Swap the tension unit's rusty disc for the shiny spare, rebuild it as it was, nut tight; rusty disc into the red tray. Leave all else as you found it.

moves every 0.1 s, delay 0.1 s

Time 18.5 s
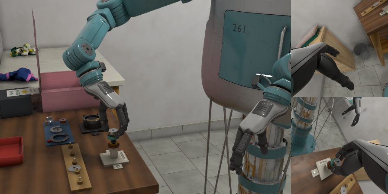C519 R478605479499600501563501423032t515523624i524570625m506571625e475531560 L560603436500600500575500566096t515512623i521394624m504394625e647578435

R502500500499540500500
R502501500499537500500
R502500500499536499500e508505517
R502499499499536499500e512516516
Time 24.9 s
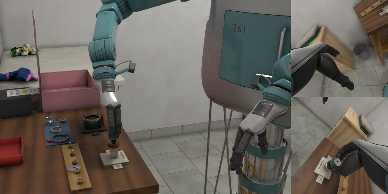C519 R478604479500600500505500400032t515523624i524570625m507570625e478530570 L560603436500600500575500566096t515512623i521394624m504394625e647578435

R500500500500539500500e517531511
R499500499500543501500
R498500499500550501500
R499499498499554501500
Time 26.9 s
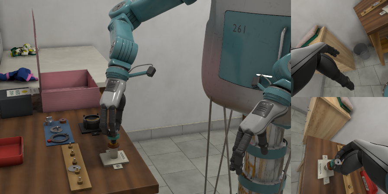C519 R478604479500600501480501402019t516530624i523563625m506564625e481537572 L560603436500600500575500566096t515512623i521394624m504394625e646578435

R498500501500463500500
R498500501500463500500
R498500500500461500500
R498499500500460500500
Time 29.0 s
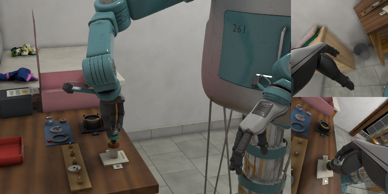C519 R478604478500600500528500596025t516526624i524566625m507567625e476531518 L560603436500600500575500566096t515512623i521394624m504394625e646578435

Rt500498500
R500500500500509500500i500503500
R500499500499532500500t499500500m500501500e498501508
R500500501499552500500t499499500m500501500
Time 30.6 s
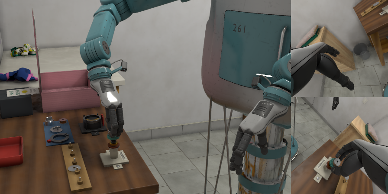C519 R478604479499600501523501403032t515523624i524570625m507570625e476528567 L560603436500600500575500566096t515512623i521394624m504394625e647578435

R503499499499536499500e513519516
R501500500500536500500e516527512
R500500499500541500500e520535507
R499500499500549500500
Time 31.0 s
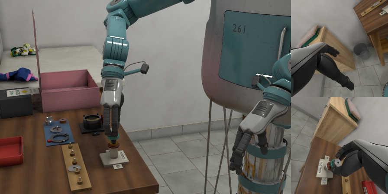C519 R479604479501600501470501405032t515523624i524570625m507570625e483539573 L560603436500600500575500566096t515512623i521394624m504394625e646578435

R498500499500556501500
R498500499500559501500
R499500499500561501500t500504500i500495500m500495500
R500500499500562501500
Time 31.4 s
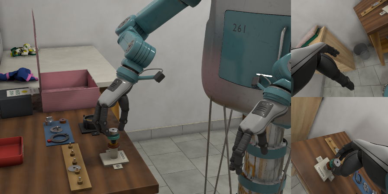C519 R478604479501600499409500459030t515524624i524569625m507569625e491557562 L560603436500600500575500566096t515512623i521394624m504394625e647578435

R501500499501551500500t500504500m500495500
R502500499501527500500t500503500i500495500m500495500
Rt500503500i500495500m499500500
Rt500503500i500495500
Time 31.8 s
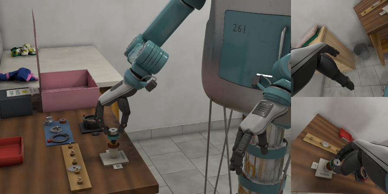C519 R478604478500600499400500505022t515528624i524564626m506565626e497566550 L560603436500600500575500566096t515512623i521394624m504394625e647578435

R501501500501488500500t500505499i499498499m500496498
R500501500501465500500t501510497i499495498m500493498e484479532
R500501500500447500500t501512496i499494497m500492497
R500500501500440500500t501514496i499493498
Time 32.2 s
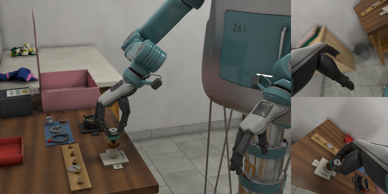C519 R478604478500600500408500462019t516529624i524563625m506564625e491558561 L560603436500600500575500566096t515512623i521394624m504394625e647578435

R501500501500440500500t501516495i499493497m500493497
R501500501500444499500t501517495i498491498m500492497
R500500501499448499500e483462514
R500500500499454499500m500491497e481464502
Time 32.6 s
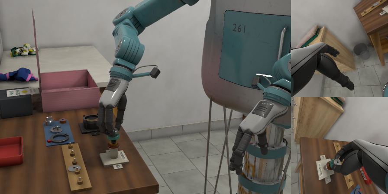C519 R478604479500600501465500406019t515530624i524563625m506564625e484541573 L560603436500600500575500566096t515512623i521394624m504394625e647578435

R500500500499460499500e480465493
R500500500500463499500
R499500501500464500500e488485485
R499500500500463500500
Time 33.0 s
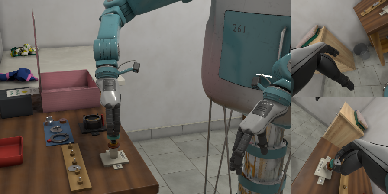C519 R478604479500600500520500402019t515530624i524563625m506564625e477531569 L560603436500600500575500566096t515512623i521394624m504394625e647578435

R499500500500463500500
R499500500500458500500
R499500500500449500500
R499500500500441500500
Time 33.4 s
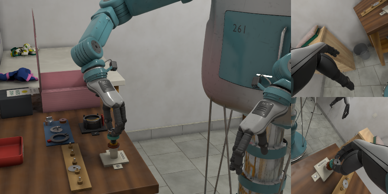C519 R478604479500600500574500432019t516530624i524563626m506564625e475533558 L560603436500600500575500566096t515512623i521394624m504394625e646578435

R500500499500439500500e495505444
R500500499500438501500
R500500499501438501500
R500500499501438501500
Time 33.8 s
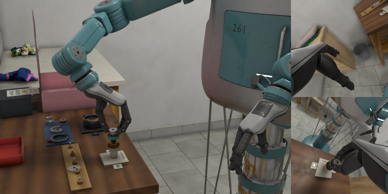C519 R478604479500600499599500515019t516530624i524563626m506564625e474535535 L560603436500600500575500566096t515512623i521394624m504394625e646578435

R500500499501438501500e506494455
R500500499501439501500
R500500499501439501500e504490472
R501500499501449501500t500509497i499495498m500495498e501486480
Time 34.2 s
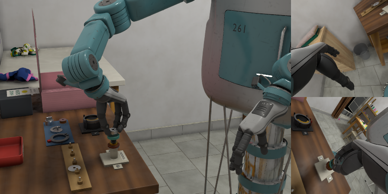C519 R478604479500600499551500586019t516530624i524563626m506564625e476532520 L560603436500600500575500566096t515512623i521394624m504394625e646578435

R501500499500472501500t500501500i500499500m500499500
R500500499500490500500t500499500i500501500m500501500
Rt500498500i500501500m500502500
Rt500498500i500502500m500502500
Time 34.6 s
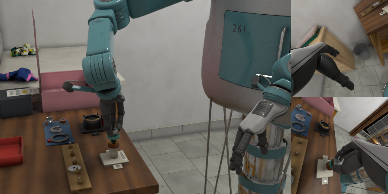C519 R478603478500600500527500596022t516528624i524565626m506566625e476529517 L560603436500600500575500566096t515512623i521394624m504394625e646578435

Rt500497500i500502500m500502500
Rt500496500i500506500m500504500
Rt499497500m500505499
Ri500503500m500503500
R501500500500507500500m500501500
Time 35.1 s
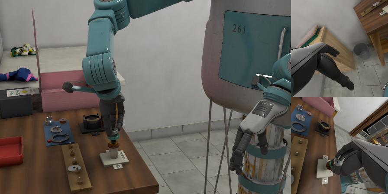C519 R478604478500600500528500596031t516524624i524571626m506570625e476529517 L560603436500600500575500566096t515512623i521394624m504394625e646578435

R501500501500527500500
R500501501500546500500
R499501501500554500500e496505522
R499500501500556500500
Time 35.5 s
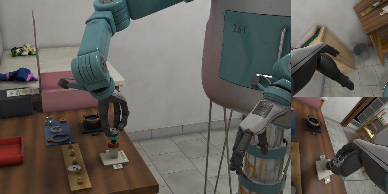C519 R478604478500600500568500574032t515524624i524570626m506571625e475532523 L560603436500600500575500566096t515512623i521394624m504394625e646578435

R500500501500556500500
R500500501500555500500e494502543
R500500501500555500500
R500500500499555500500
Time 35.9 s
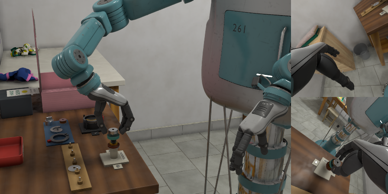C519 R478604479499600500600501501032t515524624i524570626m506571625e473533540 L560603436500600500575500566096t515512623i521394624m504394625e646578435

R501500501499555500500e502495552
R501500501499554500500
R501500501499552500500
R501500500499549500500
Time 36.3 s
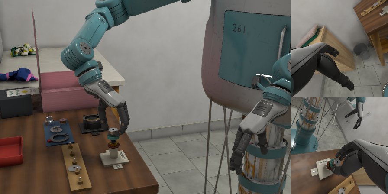C519 R478604479499600501571501429032t515524624i524570626m506571625e474530560 L560603436500600500575500566096t515512623i521394624m504394625e647578435

R501500500499544500500
R502500500499539499500
R503500500499536499500e507504516
R503500499500536499500e512518515
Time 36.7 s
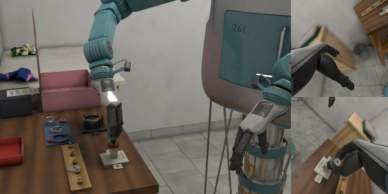C519 R478604479500600500516500401032t515524624i524570626m506571625e477529569 L560603436500600500575500566096t515512623i521394624m504394625e647578435

R501500499500538500500e516528512
R499500500500541501500
R498500500500547501500e514532497
R498499498499553501500
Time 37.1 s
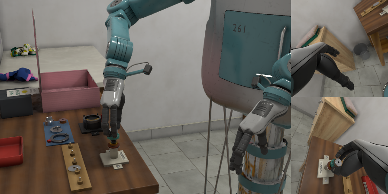C519 R479604479500600501460501408032t515524624i524570626m506571625e483540572 L560603436500600500575500566096t515512623i521394624m504394625e647578435

R499500499499556501500
R499499499500557501500t500502501i500496500m500497500
R500500499500556500500t500504501i500493500m500495500e516538454
R501501499500552500500t500504500m500495500
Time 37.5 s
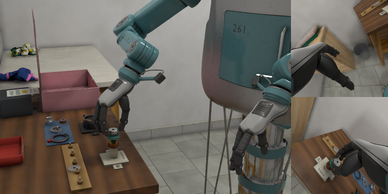C519 R478604479500600499406500465030t515524624i524569626m506569625e490557558 L560603436500600500575500566096t515512623i521394624m504394625e646578435

R501500500501533501500t500506500i500493500m500495500
R501500500502513500500t500506500i500493500m500495500
Rt500502500i499498499m501500500
R500501500501496500500t501507498i498494498m500497499
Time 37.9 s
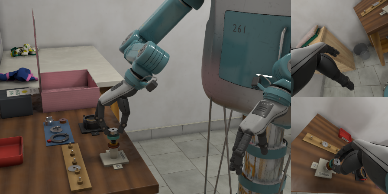C519 R478603479500600500400500505021t515528625i525563627m506565626e493562550 L560603436500600500575500566096t515512623i521394624m504394625e646578435

R500501500500475500500t501514495i498491497m500494497
R500501501500452500500t502517495i498489497m499492497e482469542
R501500501500441500500t501514495i499491497m500494497
R501500501500439500500t501516495i498491497m500494497
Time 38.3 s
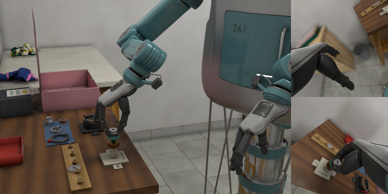C519 R478604479500600500408500460019t516529624i524563626m506564625e487552563 L560603436500600500575500566096t515512623i521394624m504394625e647578435

R501500501500442499500t501517494i498489496m500493497
R501500501500446499500t501518494m499492497
R500500501500452499500e486466507
R500500501499458499500
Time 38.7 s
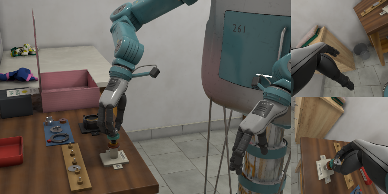C519 R478604479499600501466501406018t515530624i524563626m506564625e481537572 L560603436500600500575500566096t515512623i521394624m504394625e647578435

R500500501499462499500
R499500501500463500500
R499500500500462500500
R499500500500462500500
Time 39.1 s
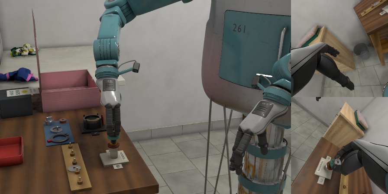C519 R478604479500600500521500402018t515530624i524563626m505564625e478532568 L560603436500600500575500566096t515512623i521394624m504394625e647578435

R499499500500459500500
R499500500500451500500
R500500499500443500500
R500499499500440500500
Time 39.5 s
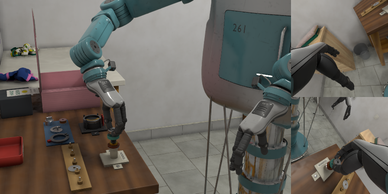C519 R478604479500600500576500435018t515530624i524563626m505564625e475536554 L560603436500600500575500566096t515512623i521394624m504394625e647578435

R500499499500439501500e496501443
R500500499500438501500
R500499499501438501500e501492447
R501499499501438501500
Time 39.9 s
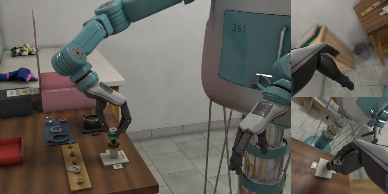C519 R478604479500600499598500518018t516530624i524562625m505563625e475535532 L560603436500600500575500566096t515512623i521394624m504394625e646578435

R500499499500439501500
R501499499500439501500e504490471
R501499499500444501500t500513497i499492498m500495499e501483477
R501499500501464501500t500504499i500498499m500499499
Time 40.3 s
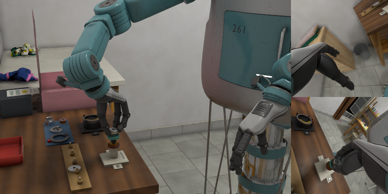C519 R478604479501600500548500587018t516530624i524562626m505563625e476531519 L560603436500600500575500566096t515512623i521394624m504394625e646578435

R500500500500486501500t500499500i500501500m500501500
R500500500t500499500i500501500m500502500
Rt499499500i499502500m500502500
Rt499498500i500502500m500503500
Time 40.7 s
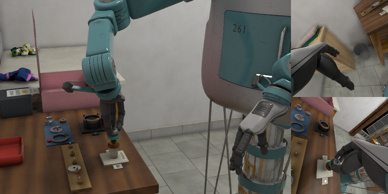C519 R478603479500600500529500596022t517527624i524564626m505565625e476530518 L560603436500600500575500566096t515512623i521394624m504394625e646578435

Rt499496500i500507500m500504500
Rt499496500i500505500
Rm501503500
R500500500500502500500
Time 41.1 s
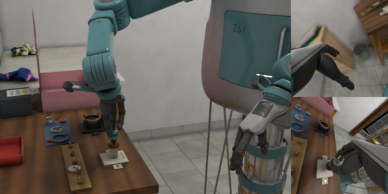C519 R478603479500600500529500596031t516524624i524570626m505569625e476530518 L560603436500600500575500566096t515512623i521394624m504394625e646578435

R500501500500522500500
R500501500500545500500e498505512
R499501500500558500500
R499500500500561500500
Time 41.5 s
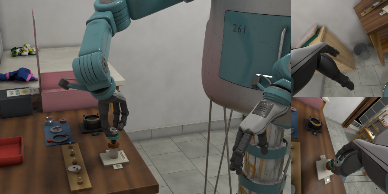C519 R478604478499600500566500575032t515523624i524570626m506570625e475532523 L560603436500600500575500566096t515512623i521394624m504394625e646578435

R500500501500561500500e493504540
R500500501500561500500
R500500501499561500500
R500500501499561500500e500497557
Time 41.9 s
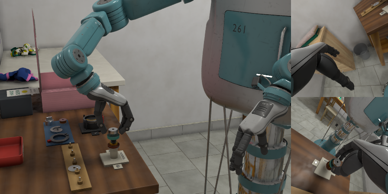C519 R478604479499600501600501495032t515523624i524570626m506570625e473533542 L560603436500600500575500566096t515512623i521394624m504394625e647578435

R501500501499560500500
R501500500499559500500
R501499500499552500500
R501499500499543500500e504488528
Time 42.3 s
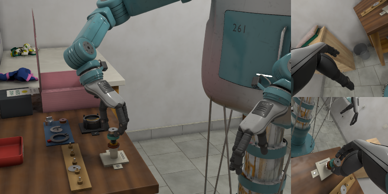C519 R477604479499600501561501421032t515523624i524570626m506570625e475530562 L560603436500600500575500566096t515512623i521394624m504394625e647578435

R502500500499538500500
R502500500499536500500e507502518
R503500500499536499500e512515517
R502500500500536500500e515524514
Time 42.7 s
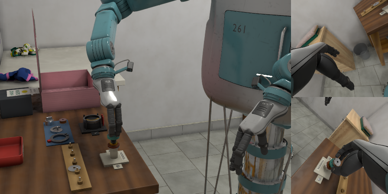C519 R478604479500600501510501400032t515523624i524570626m506570625e478531570 L560603436500600500575500566096t515512623i521394624m504394625e647578435

R500500499500538500500e518532510
R499500499500546501500e520539503
R498500499500553501500
R498499499499558501500
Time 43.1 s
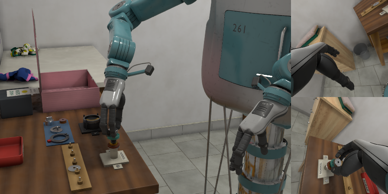C519 R478604479500600501451501413032t515523624i524570626m506570625e485545571 L560603436500600500575500566096t515512623i521394624m504394625e647578435

R499500499499561501500t500504500i500496500m500498501
R500500499500562501500t500506500i500494500m500496501
R500500499501557501500i500494500m500495500e520536447
R501500499501536500500t500505500i500494500m500494500
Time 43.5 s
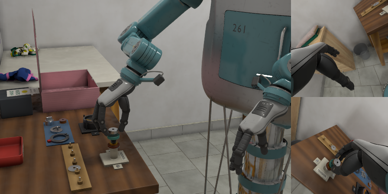C519 R478604479500600499402500482025t515527624i524566626m506568626e494563554 L560603436500600500575500566096t515512623i521394624m504394625e646578435

R501500499501514500500t500499500i500494500m500494500
Rt500503499i499497499m500498499
R501501500501496500500t501511497i499495498m500496497
R501501500501475500500t502519494i498492496m499493496
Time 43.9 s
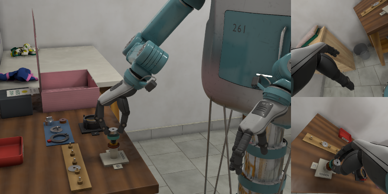C519 R478604478500600499400500504022t515527624i524563626m507564626e495564551 L560603436500600500575500566096t515512623i521394624m504394625e646578435

R501500500501452500500t502520494i498490497m499492497
R500500501500441500500m500491497e477459549
R500500501500439500500
R500499501500442499500
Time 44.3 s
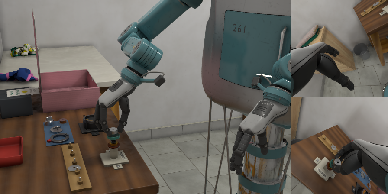C519 R478604479500600501419500441019t516529624i524563626m506564625e487550568 L561603436500600500575500566096t515512623i521394624m504394625e647578435

R500500501500446499500
R500500501499452499500e484464507
R500500501499458499500e482465497
R499500501500463499500e482469490
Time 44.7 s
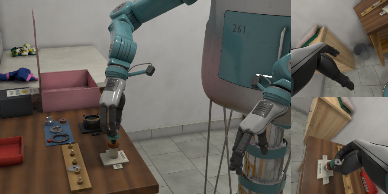C519 R478604479500600501481501402019t516530624i524562626m507564625e480535572 L560603436500600500575500566096t515512623i521394624m504394625e646578435

R499500501500464500500
R498500500500464500500
R498500500500463500500
R499500500500462500500t499518495
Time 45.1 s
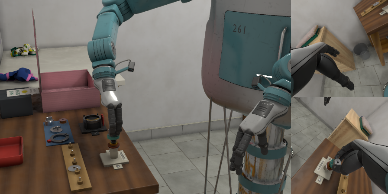C519 R478604479500600501533501406019t516530624i524563626m507564625e476531566 L561603436500600500575500566096t515512623i521394624m504394625e646578435

R499500500500454500500
R499500499500445500500e493507455
R499500499500439500500
R499500499501438500500
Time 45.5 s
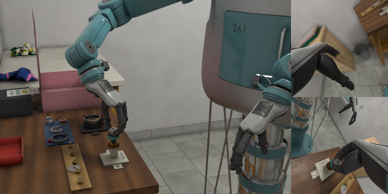C519 R478604479499600500587500450019t516530624i524563626m507564625e474534549 L560603436500600500575500566096t515512623i521394624m504394625e647578435

R499500499501438500500
R500500498501438500500e503497446
R500500498501439501500
R500499498501439501500
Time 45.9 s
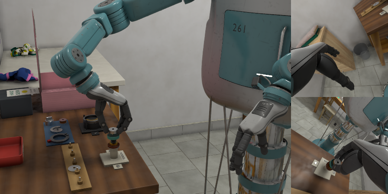C519 R478604479500600499593500536019t515530624i524563626m507564625e475533528 L560603436500600500575500566096t515512623i521394624m504394625e646578435

R501499499501438501500e506493469
R501499498500440501500e503485475
R501498498501460500500
R501496499501483500500
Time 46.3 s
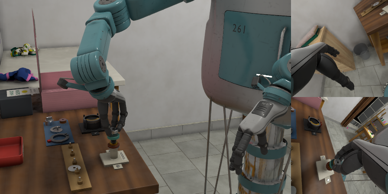C519 R477603478500600500535500594019t515530624i524562626m507564625e476529518 L560603436500600500575500566096t515512623i521394624m504394625e646578435

hold
hold
hold
R500493500500503500500
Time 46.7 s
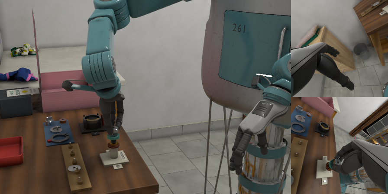C519 R478603478500600500528500596019t515530624i524562626m507565625e476529517 L560603436500600500575500566096t515512623i521394624m504394625e647578435

R497486501500509500500e495490505
R488485505500520501500
R480488509500531500500
R474493512500540500500
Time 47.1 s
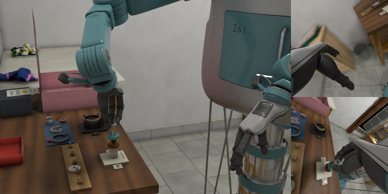C519 R475598480500600500547500588019t514530624i524562626m507565625e474526521 L561603436500600500575500566096t515512623i521394624m504394625e646578435

R473497513500545500500
R473501512500548500500
R473503512499550500500t503518494i499492497m499490496e496502526
R474506512499551500500e497502530
